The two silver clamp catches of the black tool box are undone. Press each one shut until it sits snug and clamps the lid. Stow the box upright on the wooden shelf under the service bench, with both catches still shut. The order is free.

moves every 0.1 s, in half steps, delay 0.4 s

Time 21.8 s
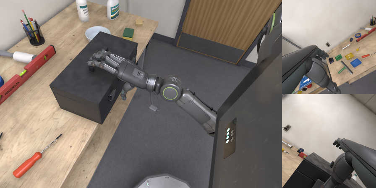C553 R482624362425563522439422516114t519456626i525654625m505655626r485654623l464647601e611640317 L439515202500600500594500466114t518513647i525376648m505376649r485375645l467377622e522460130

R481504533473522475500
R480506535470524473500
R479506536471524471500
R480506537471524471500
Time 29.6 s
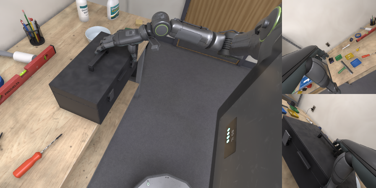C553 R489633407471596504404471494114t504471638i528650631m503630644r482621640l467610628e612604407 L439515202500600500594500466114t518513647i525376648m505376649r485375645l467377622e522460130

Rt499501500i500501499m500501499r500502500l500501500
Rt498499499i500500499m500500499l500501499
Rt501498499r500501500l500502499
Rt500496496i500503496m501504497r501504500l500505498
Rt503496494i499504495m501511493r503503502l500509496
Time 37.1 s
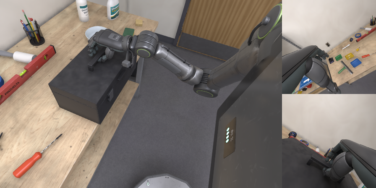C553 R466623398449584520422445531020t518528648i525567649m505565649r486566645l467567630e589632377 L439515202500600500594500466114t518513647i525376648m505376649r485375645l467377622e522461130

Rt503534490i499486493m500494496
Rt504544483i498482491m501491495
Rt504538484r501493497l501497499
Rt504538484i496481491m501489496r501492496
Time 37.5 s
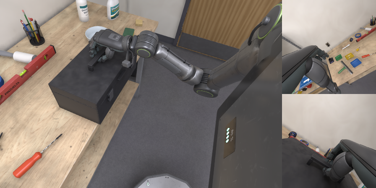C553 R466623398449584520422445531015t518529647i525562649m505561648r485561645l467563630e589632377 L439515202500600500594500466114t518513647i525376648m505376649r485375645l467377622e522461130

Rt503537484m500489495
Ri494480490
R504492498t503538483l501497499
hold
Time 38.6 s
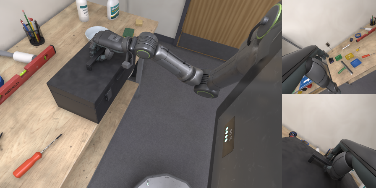C553 R465625399449583521422445530003t519538646i526558648m504558648r485560645l467561630e590632376 L439515202500600500594500466114t518513647i525376648m505376649r485375645l467377622e522461129

R504476498
R505466496i497479489m502490494
R505460496
R506454494500500500500
R508450495498500499500t502537484i498477488
R508462495
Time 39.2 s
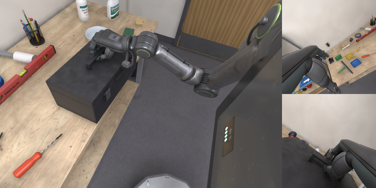C553 R465624399449583521422445530003t519538646i526559648m504558648r485559644l467560630e590632376 L439515203500600500594500466114t518513647i525376648m505376649r485375645l467377622e522461129

hold
R505486496
hold
hold
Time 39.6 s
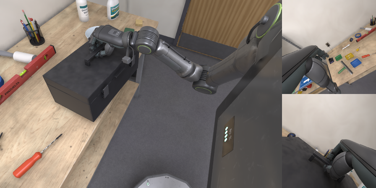C553 R466618399448583520423445531002t520538646i524559648m506557648r485558644l467559629e589631380 L439515202500600500594500466114t518513647i525376648m505376649r485375645l467377622e522461129

hold
hold
R505486496499500497500
hold
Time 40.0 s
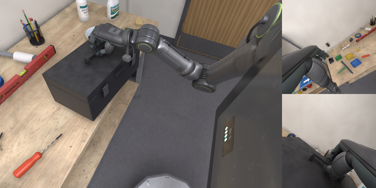C553 R466617399449583520422445531002t520538646i524559648m506557648r485558644l467559629e588630381 L439515203500600500594500466114t518513647i525376648m505376649r485375645l467377622e522461129

Rt503538483i499480490m500491495r501496498
hold
hold
R516488501
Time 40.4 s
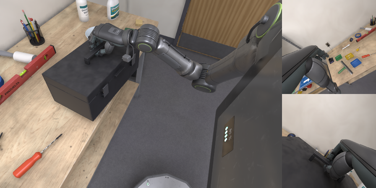C553 R466617399449583520422445531002t520538646i524559648m506557648r485558644l467559629e588630381 L439515202500600500594500466114t518513647i525376648m505376649r485375645l467377622e522461129

R528488504
R546490511
R562488514498496499500
R582490518498494499500
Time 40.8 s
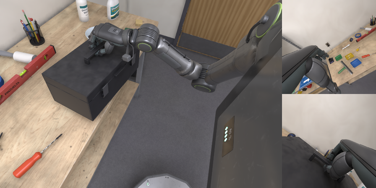C553 R466617399449584520422445531002t520538646i524559648m505557648r486558644l467559629e588630381 L439515202500600500594500466114t518513647i525376648m505376649r485375645l467377622e522461129

R596488517499490497500
R608490513499490497500
R616488509499490497500
R619490504498492499500
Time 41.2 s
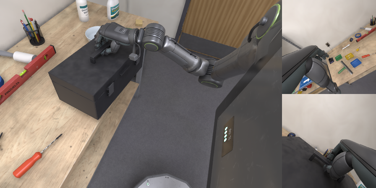C553 R473617401449583520422445530002t520538646i524560648m505557648r486558644l467559629e595626386 L439515202500600500594500466114t518513647i525376648m505376649r485375645l467377622e522461129

R617490500498490499500
R609490495499490497500
R596488491499490497500
R582488491499492497500
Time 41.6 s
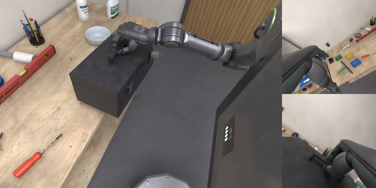C553 R491617404448584517420445526002t520538646i524559648m505557648r486558644l468559629e619611397 L439515203500600500594500466114t518513647i525376648m505376649r485375645l467377622e522461129

R572490492
R562490493499496497500
R557490494
R553490496
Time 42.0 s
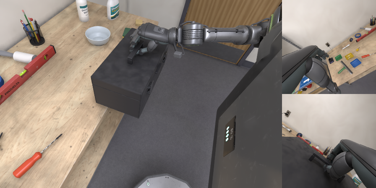C553 R508617404447583514419445521002t520538646i524559648m505557648r486558644l468559629e641586405 L439515203500600500594500466114t518513647i525376648m505376649r485375645l467377622e522461129

R553490496
R552490498499502497500
R550490497499504497500
R544490498
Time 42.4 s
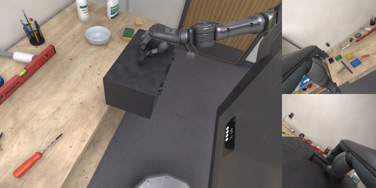C553 R519617403447584513419445519002t520538646i524559648m505557648r486558644l468559629e650567408 L439515203500600500594500466114t518513647i525376648m505376649r485375645l467377622e522460130

R537490498500504500500
R524490496
hold
Rt502538483m501491494l499500500
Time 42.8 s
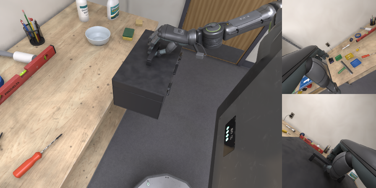C553 R527617404447584513419445520002t520538646i524559648m505557648r486558644l468559629e653554409 L439515203500600500594500466114t518513647i525376648m505376649r485375645l467377622e522461130

hold
hold
hold
hold
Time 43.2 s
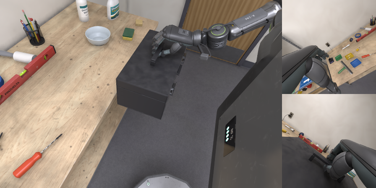C553 R531617404446583514419445521002t520538646i524559648m505557648r486558644l468559629e655548409 L439515203500600500594500466114t518513647i525376648m505376649r485375645l467377622e522461130

R503492492
R501492491499500497500
hold
Rt503538483m501492495l501499500
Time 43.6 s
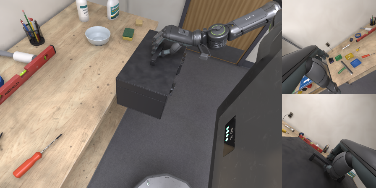C553 R530617404447583514419445521002t520538646i524559648m504557648r486558644l467559629e655548409 L439515203500600500594500466114t518513647i525376648m505376649r485375645l467377622e522461130

hold
hold
hold
R503496495 L503506492
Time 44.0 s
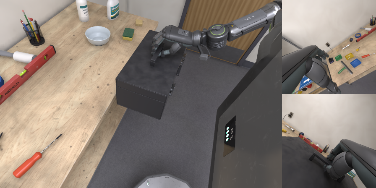C553 R530617404447583514419445521002t520538646i524559648m504557648r486558644l467559629e655550409 L439515203500600500594500466114t518513647i525376648m505376649r485375645l467377622e522461130

R503502495e497502505 L502512494e498512499
R503512495e496510507 L502522494e499520502
R503520492e491512511 L503530495e502528504
R503528495e490518512 L503538495e502538504
R503536495e495530508 L503544495e500544500
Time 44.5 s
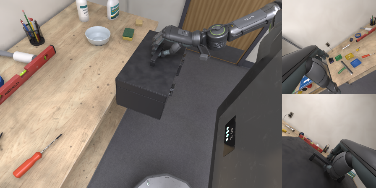C553 R530618404447584514419445521002t520538646i524559648m503557648r486558644l467559629e655550408 L439515203500600500594500466114t518513647i525376648m505376649r485375645l467377622e522461129

R503542495e500546500 L502552494e497550498
R502542494l499500500e500548500 L503552492e495550497
R502538494e497538505 L503548492e498548499
R502534494l501499500e493528510 L504544493e501544503
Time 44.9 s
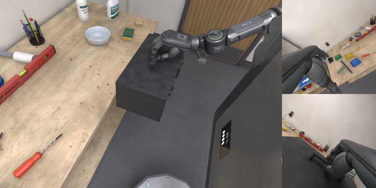C553 R530623404447583514419445521002t520538646i524560648m503557648r486558644l467559629e656556408 L439521203500600500594500466114t518513647i525376648m505376649r485375645l467377622e522465129

R502534494e493526510 L503544495e502542504
R503532495e492524512 L503542495e502542504
R503532495e492522512 L502542494e502542504
R503530495e491520513 L502540494e502542504
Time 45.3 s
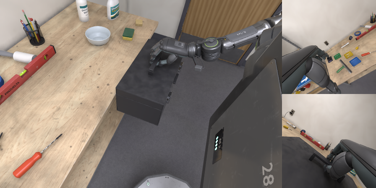C553 R530632404447583514419445521002t520538646i524560648m503557648r486558644l467559629e657567406 L439530203500600500594500466114t518513647i525376648m505376649r485375645l467377622e521474128

R502530494e492522512 L502542494e501542503
R502528494e491520513 L502540494e502540504
R502530494e492522512 L503542495e501542503
R503530495l499500500e491518513 L503540495e502542504
